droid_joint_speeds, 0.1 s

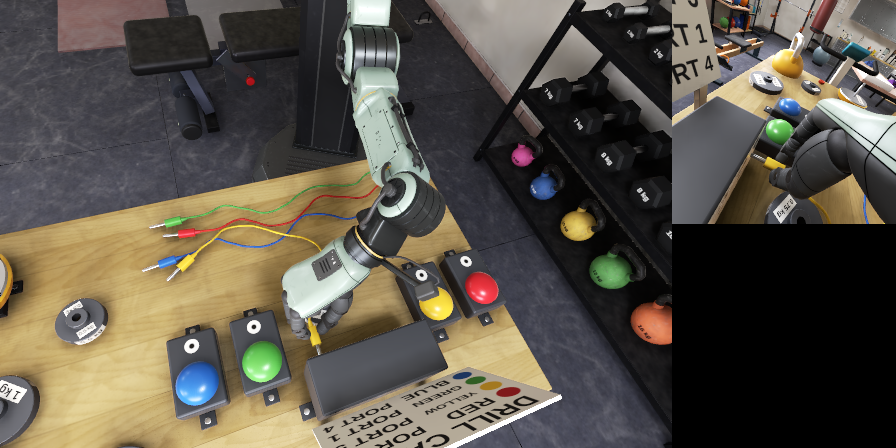R joints -12 50 51 -38 -81 80, 863 48 72, 22 2 -97, 42 -90 8, 1, tips 21 41 149, 22 69 151, 8 53 79, -14 51 70. Torso joints 568. Base. Camera 1031 34 679, -52 4 -85, -12 99 12

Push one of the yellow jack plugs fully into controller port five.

[-0.01, 0.16, -0.32, -0.02, 0.12, 0.11, 1.00, 0.000, 0.000, 0.000, 0.000, 0.000, 0.000, 0.000, 0.000, 0.000, 0.000, 0.000, 0.000, 0.000, 0.000, 0.000, 0.00]
